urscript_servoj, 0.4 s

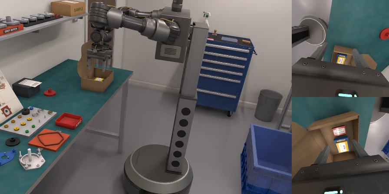R joints 86 15 -102 93 -65 -2 80, 515 -51 122, 1 21 -98, -100 5 0, 71. L joints 105 29 -115 113 -69 5 80, 481 210 198, 0 0 -100, 100 -5 0, 80. Torso joints 850. Base. Camera 21 1706 791, 8 -90 -44, -98 -14 11
servoj([1.5093, 0.2562, -1.7839, 1.6257, -1.1392, -0.0369, 1.4033]) # right
rq_move(91) # right
servoj([1.8383, 0.5023, -2.0048, 1.9785, -1.2055, 0.0953, 1.3945]) # left
rq_move(70) # left
set_torso([0.850])
set_base([0.000, 0.000, 0.0000])

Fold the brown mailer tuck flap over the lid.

servoj([1.5233, 0.2582, -1.7737, 1.6330, -1.1531, -0.0225, 1.4119]) # right
set_base([0.000, 0.000, -0.0003])
